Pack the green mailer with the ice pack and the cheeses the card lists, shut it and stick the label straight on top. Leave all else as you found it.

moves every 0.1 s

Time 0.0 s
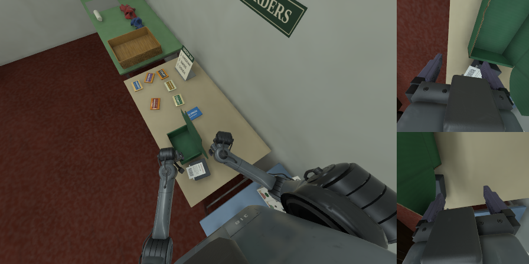C569 R534708297500600500584500555094e592652241 L468714277500600500584500554094e469653187 E468569

hold
R502496501502500501500 L495500499500503500500
R504491503504500503500 L487501496500508500500
R506482505508500505500 L475501493500515500500
R505472506511500506500e511496478 L464502490500522500500
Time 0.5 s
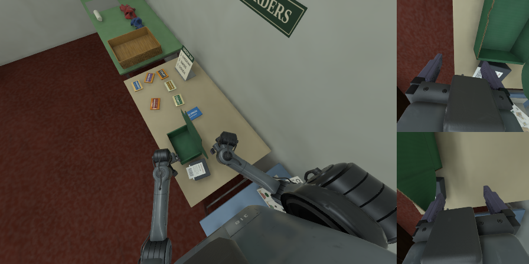C569 R536702298494599509584500555094e595651237 L459714275500600500592500539094e469653186 E468569

R504468508513500507500e509495475 L458502489500526500500
R502467509513500507500e503497476 L455502488500528500500
R499472509511500506500e495498477 L453501488500529500500
R499481508509500505500e485498476 L453501488500529500500
R500490505505500503500e486500482 L453502488500528501500
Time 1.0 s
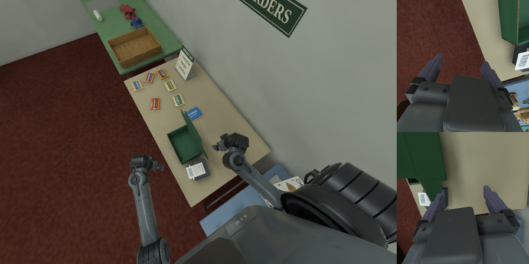C569 R536688303483594529584499555094e594650223 L434715268501600500599499485094e466653184 E468569

R500497501502500501500e495500493 L454502488500528501500
Re500499499 L455502489500529500500
L454502489500529500500
L453501489500528500500
L454501488500528500500
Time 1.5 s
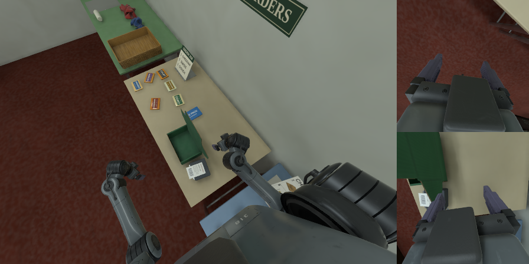C569 R536687303482594530584499555094e592649221 L408716261501600500576500435094e457652188 E468569

L454501488500529501500
L454502488500529501500
L455502489500527500500
L457501489500526500500
L465501491500521500500
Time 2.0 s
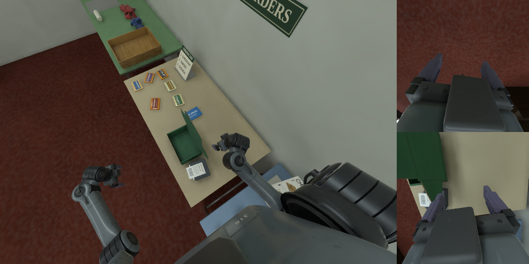C569 R536687303482594530584499555094e592649221 L384717254500600500532500405094e438646191 E468569

L476501493500515500500
L487500497500509500500
L495500499
hold
hold
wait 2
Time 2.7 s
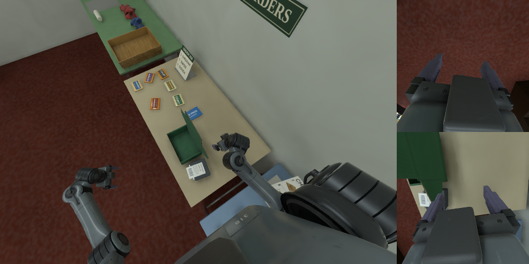C569 R536687303482594530584499555094e592649221 L379717253500600500521500402094e432643191 E468569

B501501498
B502504493
B504508486
B507512478
B509516471
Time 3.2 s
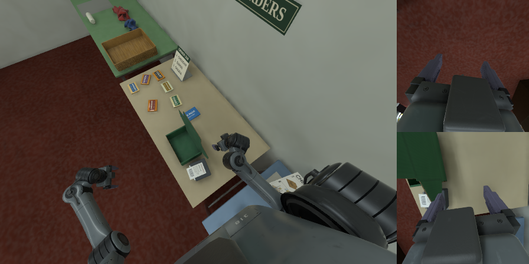C569 R535683304483594530585499552094e589645221 L375713259500600500518500402094e428639195 E468569

B511520464
B513523458
B516526452
R500500501 B518529446
B519532441
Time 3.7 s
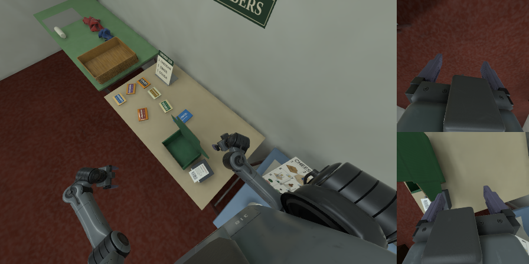C569 R532684307483594530586499552094e586646224 L372714262500600500518500402094e425640197 E468569

B521535437
B523537432
B524538428
B525540425
B526541423
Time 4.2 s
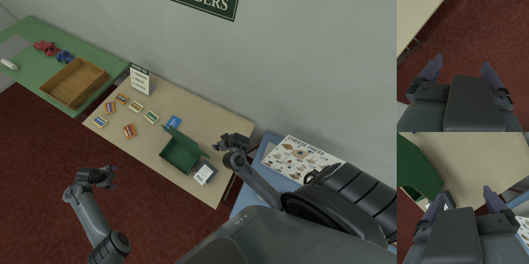C569 R534685305483594530586499552094e588647223 L374715260500600500518500402094e428641194 E468569

B526542421
B527543420
B528543419
B528544419
B527543419
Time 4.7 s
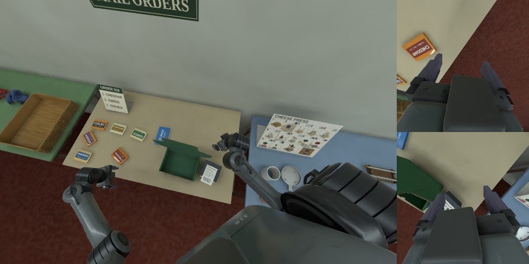C568 R532682305484594531587499550094e585645223 L372712264500600500516500401094e424638197 E468569

B526542421
B526541423
B525540425
B524539428
L501500500 B523537432
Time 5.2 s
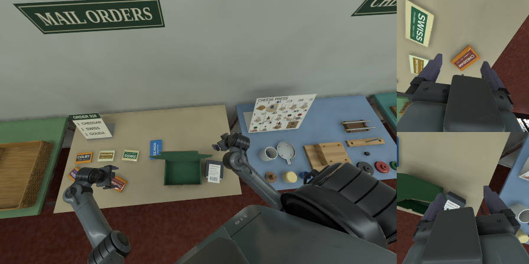C568 R536683304483594530585499552094e590645222 L376713259500600500518500402094e430639194 E468569

B521534437
B519531442
B517529446
B515526452
B513523458
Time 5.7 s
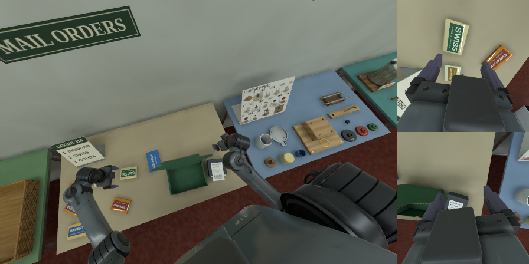C568 R532684309483594530585499553094e587646227 L374714262500600500519500402094e427640198 E468569

B512519465
B509516471
B507512478
B504508485
B502504492
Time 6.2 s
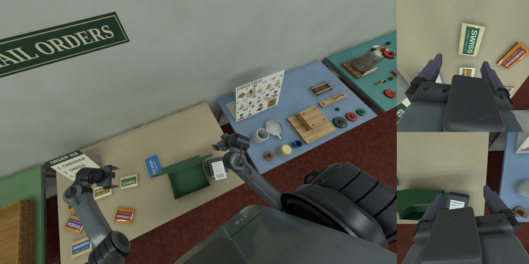C569 R532683308483594530585499552094e585646224 L372714262500600500519500402094e424640198 E468569

hold
hold
hold
hold
hold
L507504503500506500500
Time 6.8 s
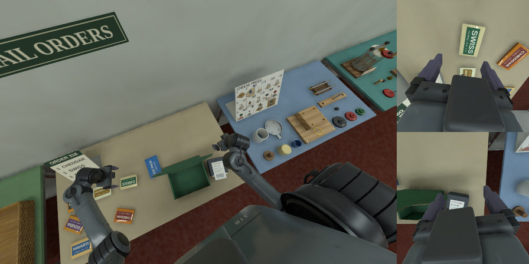C569 R532683308483594530585499553094e585646225 L373714262500600500519500402094e424640198 E468569

L515509506500513500500
L524514510500520500500
L530517513500526500500
L532518515500528500500
L532518515500529500500
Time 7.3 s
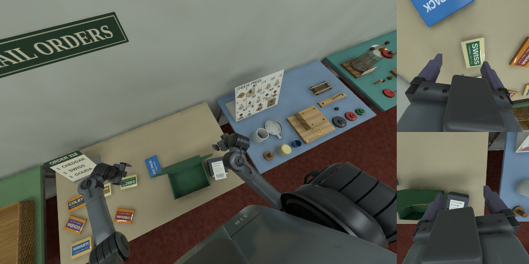C569 R532683308483594530585499553094e585646225 L386722267500600499478499402094e424640198 E468569

L533518515500529500500
L533519515500528500500
L534519515501529499500
L533518515501529499500
L532518515500528500500e506499514
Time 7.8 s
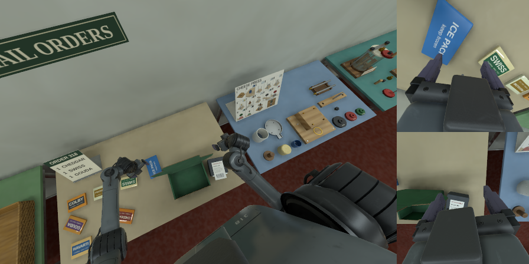C569 R532683308483594530585499553094e585646225 L405732275500600500429500429094e424638203 E468569

L531517514500527500500
L525513511500521500500
L515509508501514500500
L507505504501507500500
L502501500500502500500
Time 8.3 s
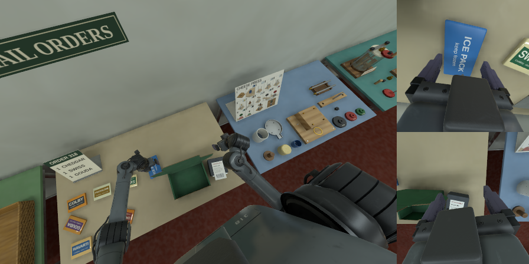C569 R532683308483594530585499553094e585646225 L416739281500600500409500458094e426638209 E468569

hold
hold
L502506501
L504511502
L503513503
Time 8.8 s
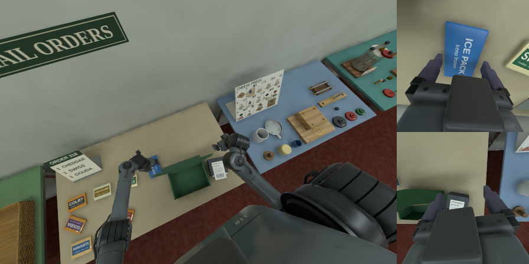C569 R532683308483594530585499553094e585646225 L417741281500600500409500458094e427637211 E468569

L500513501
L500512500
L501510500
hold
L499501500
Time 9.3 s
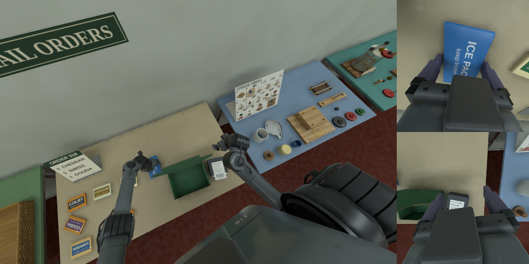C569 R532683308483594530585499553094e585646225 L417747281500600500409500458094e429636215 E468569

hold
hold
L501500500500500500497
hold
hold
hold
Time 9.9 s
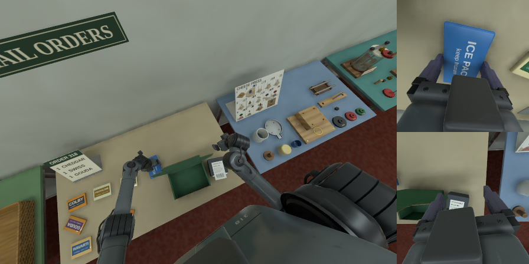C569 R532683308483594530585499553094e585646225 L417747281500600500409500458091e429636215 E468569

L500500500500500500497
hold
L500499500
L500491500
L499481499500500499500
L497472496500499499500
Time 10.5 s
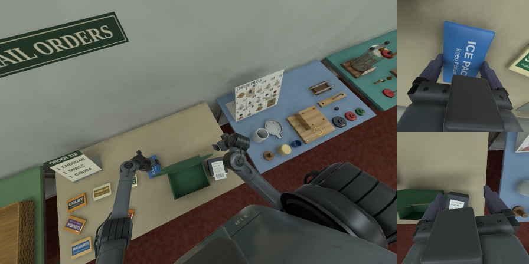C569 R532683308483594530585499553094e585646225 L417741281501600500409501458090e427637212 E468569

L494467490502496499500
L486474477504491498500e493509458
L478483463505487496500e495509450
L481486453506483494500
L489483449507479494500
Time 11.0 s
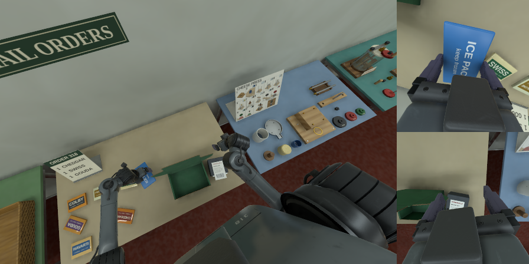C569 R531683308483594530585499553094e585646224 L409728263506599510423511438090e424641187 E468569

L505480449506476493500
L520477452505475493500e527505441
L534477460502476494500e536505450
L545479468500477494500e540504461
L552481479499478494500e543503472
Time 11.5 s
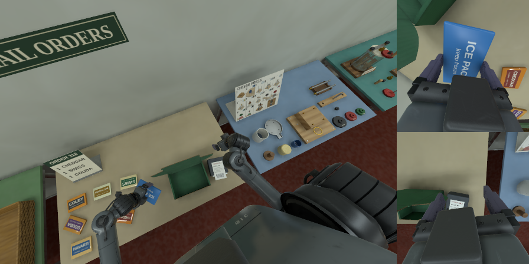C569 R532683308483594530585499553094e585646225 L425716240510598520460522411090e439644156 E468569

L557484486498478495500e546503480
L559488494496479497500e547503488
L561491500495480498500e543501493
L559495508495481498500
L557500513494481499500
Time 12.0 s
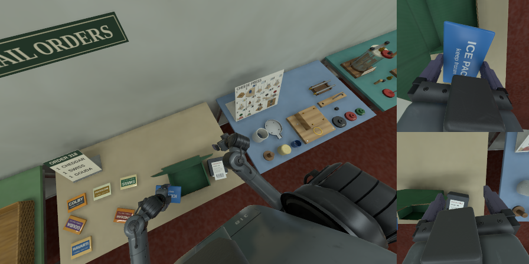C569 R532683308483594530585499553094e585646225 L457711239507599515499515401090e461644148 E468569

L555505520493481500500
L552510524492482501500
L544514526493484502500
L536515526494487502500
L525511521495490502500
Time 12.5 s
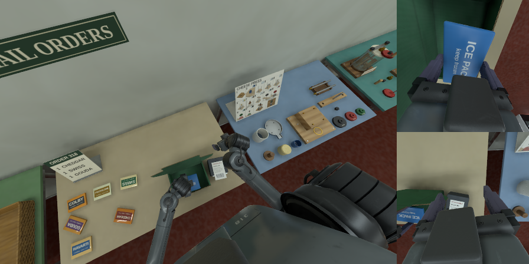C569 R532683308483594530585499553094e585646225 L482717252501600502530502405090e455649165 E468569

L516507514497494501500
L507503506499497500500
hold
L500500500
L500500500500501500500
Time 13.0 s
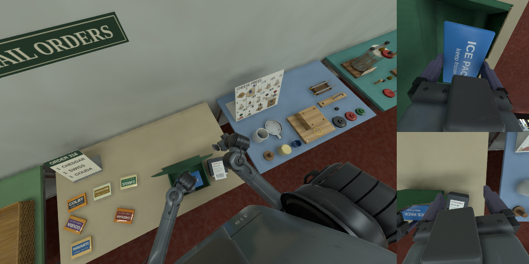C569 R532683308483594530585499553094e585646225 L485719254500600501534500406090e456650171 E468569

L499501500
L499507501
L499515502
L498525503500501500500
L497533504
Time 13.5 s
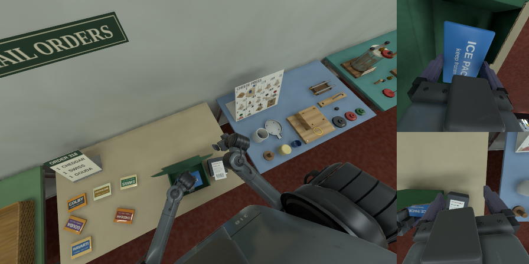C569 R532683308483594530585499553094e585646225 L484728255500600500533500405090e453650174 E468569

L497535505
L498534505
L499527503500500500500
L499519502
L500514501
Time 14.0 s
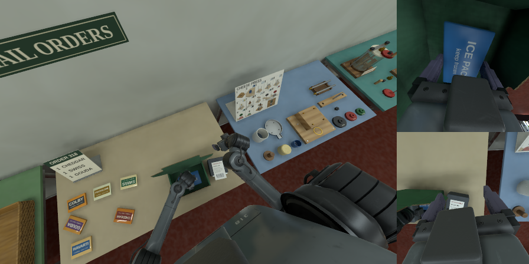C569 R532683308483594530585499553094e585646225 L483744257500600500533500405090e451650183 E468569

L500511500500500500504
hold
L500501500
hold
hold
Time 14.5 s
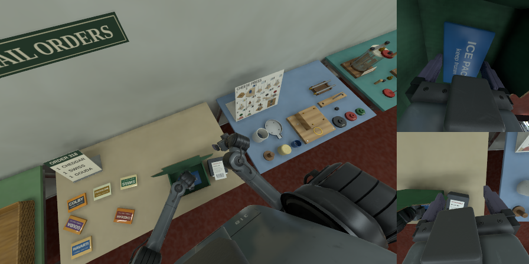C569 R532683308483594530585499553094e585646225 L483746257500600500533500405094e451650184 E468569

hold
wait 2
L501491499
L501479498
L502465496
L502455495
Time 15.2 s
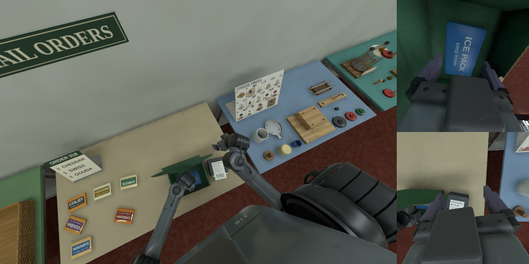C569 R532683308483594530585499553094e585646225 L484734256500600500532500405094e451650179 E468569

L500453494
L496456492
L484470486500502500500
L471484480500503500500
L458493474500504500500
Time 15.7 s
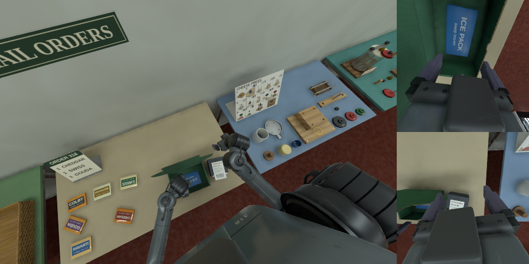C569 R531683308483594530585499553094e585646225 L474717249500600501529501404094e456649165 E468569

L451497470500505500500
L448501468500506500500
L447503469500508501500
L447507471501509501500
L447512473501510500500
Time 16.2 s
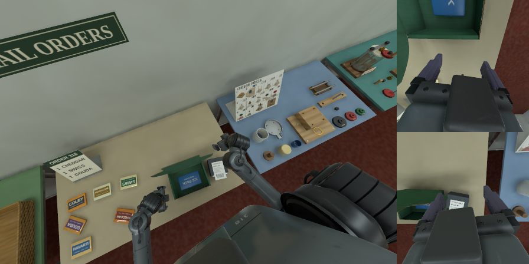C569 R532683308483594530585499553094e585646225 L445719232500600502515502401094e460645150 E468569

L447517474500511500500e489497494
L448520477499510501500e477497496
L446521479499509501500
L445519479500507500500
L445517478500506500500
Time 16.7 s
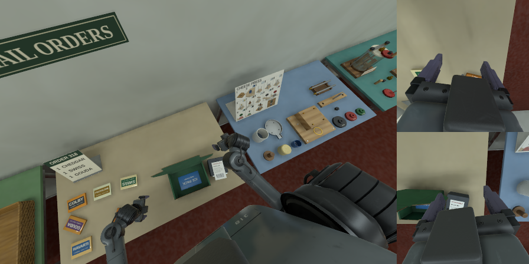C569 R531683308483594530585499553094e585646225 L415730219500600501497501400094e447643148 E468569

L446515477499505500500e469493501
L445514477499504500500e471493503
L447513478499504501500e470492504
L450510478500504501500e472491505
L456508480500503500500
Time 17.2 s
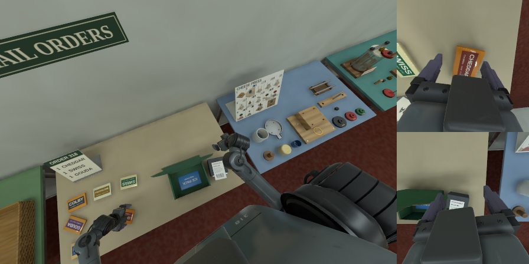C569 R531683308483594530585499553094e585646224 L385737207500600500489500401094e430638150 E468569

L467506486
L479504492
L491502496
hold
hold
hold
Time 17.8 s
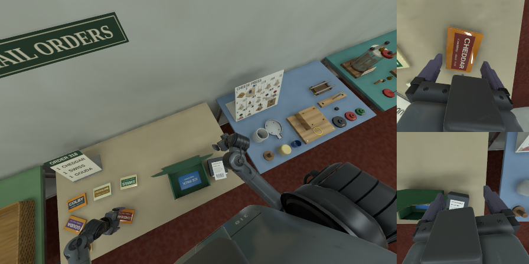C569 R532684308483594530585499553094e585646224 L377738204500600500489500401094e424636152 E468569

hold
L504505501500501500500
L507511503
L506514503
L502514502
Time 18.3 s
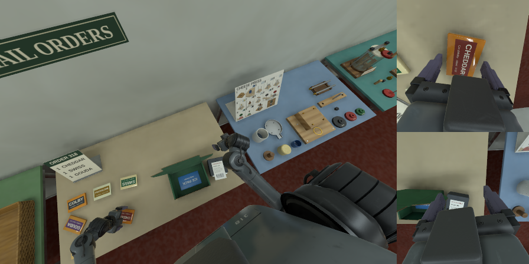C569 R532684308483594530585499553094e585646224 L380743205500600500488500401094e424637153 E468569

L500513500
L500511499
hold
L500501500
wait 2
L500500500500500500497
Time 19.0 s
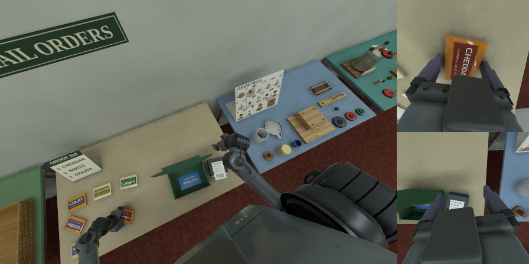C569 R532684308483594530585499553094e585646224 L380747204500600500488500401094e424638156 E468569

hold
hold
L500500500500500500497
hold
L500500500500500500497
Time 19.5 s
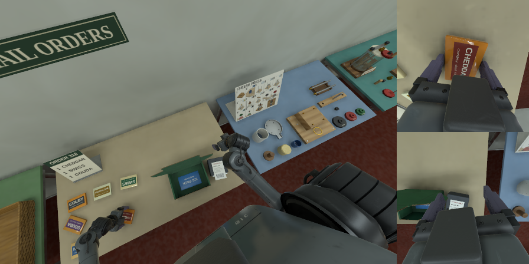C569 R532684308483594530585499553094e585646224 L380747204500600500488500401084e424638156 E468569

hold
L500500500500500500497
hold
L500500500500500500497
hold
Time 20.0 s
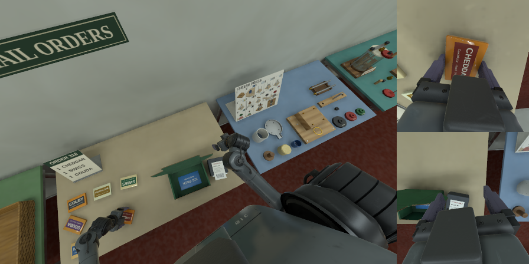C569 R532684308483594530585499553094e585646224 L380747204500600500488500401080e424638156 E468569

L500500500500500501497
hold
hold
L500499500
L500493500
L499485500
